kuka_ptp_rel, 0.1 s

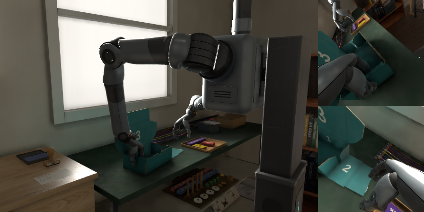R joints 32 83 -69 111 63 -29 45, 493 -302 887, -24 23 -94, 97 14 -21, 63, tips 17 5 124, 27 84 125, 6 85 125, -13 40 66. L joints 92 36 -144 92 40 16 40, 497 83 842, -1 11 -99, -4 99 11, 4, tips 17 -36 122, 24 -57 124, 6 -56 122, -14 -43 56. Torso joints 769. Base. Camera -291 869 1296, 63 -76 -16, -77 -63 0

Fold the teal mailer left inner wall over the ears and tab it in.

R: PTP_REL {A1 -4.68, A2 -1.24, A3 3.18, A4 1.01, A5 -8.24, A6 -2.59, A7 2.42}
R: GRIP(56.1)
R: SET_thumb({thumb_x 0.1, thumb_y -4.4, thumb_z -1.2})
R: SET_index({index_x 0.9, index_y 5.0, index_z 0.0})
R: SET_middle({middle_x 0.0, middle_y 3.7, middle_z 0.1})
R: SET_ring({ring_x 0.0, ring_y 0.0, ring_z 1.0})
L: PTP_REL {A1 0.35, A2 -0.15, A3 -1.27, A4 -0.71, A5 -0.63, A6 1.95, A7 -0.05}
L: GRIP(0.3)
